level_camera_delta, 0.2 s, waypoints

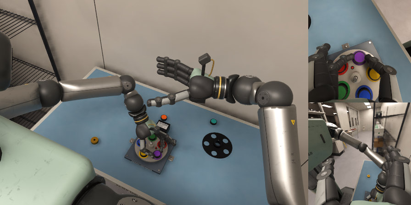R 27 446 468, -98 9 17, 17 2 98, 126, tips 0 -75 145, 23 74 147, 0 74 147, -23 74 147. L 41 882 505, 41 75 -51, -79 1 -62, 25, tips 0 22 144, 23 -78 145, 0 -21 146, -23 -79 145. Base. Camera 929, 3 75 66, 100 -4 0

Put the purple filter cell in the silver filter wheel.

R500500500500500500500 L499504500500499500486t500492497i500499500m500511497r500501500 B500500500
